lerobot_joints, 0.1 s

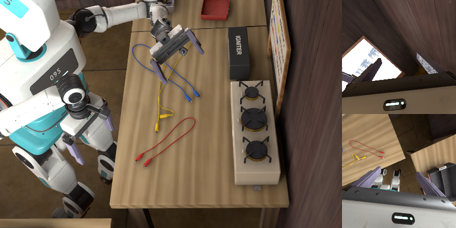R joints 134 28 -105 90 -52 97 -121, 422 -126 318, 0 0 -100, 0 -100 0, 128. L joints 45 65 -29 124 34 -12 20, 549 171 447, 74 -60 30, 45 78 45, 128. Torso joints 359. Base. Camera 1108 -529 1430, -40 44 -80, 82 56 -10
{"right_j1.pos": 133.9, "right_j2.pos": 28.5, "right_j3.pos": -104.9, "right_j4.pos": 90.1, "right_j5.pos": -52.0, "right_j6.pos": 97.5, "right_j7.pos": -120.9, "right_grip.pos": 100, "left_j1.pos": 45.0, "left_j2.pos": 64.7, "left_j3.pos": -29.1, "left_j4.pos": 124.3, "left_j5.pos": 33.7, "left_j6.pos": -12.3, "left_j7.pos": 20.0, "left_grip.pos": 100, "t1.pos": 358.5, "forward.pos": 0.0, "left.pos": 0.0, "turn_left.pos": 0.0}

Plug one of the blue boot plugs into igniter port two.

{"right_j1.pos": 133.9, "right_j2.pos": 28.5, "right_j3.pos": -104.9, "right_j4.pos": 90.2, "right_j5.pos": -52.0, "right_j6.pos": 97.5, "right_j7.pos": -120.9, "right_grip.pos": 100, "left_j1.pos": 33.8, "left_j2.pos": 65.8, "left_j3.pos": -16.6, "left_j4.pos": 125.5, "left_j5.pos": 22.6, "left_j6.pos": 0.3, "left_j7.pos": 14.7, "left_grip.pos": 100, "t1.pos": 358.4, "forward.pos": -0.2, "left.pos": 0.0, "turn_left.pos": 0.0}
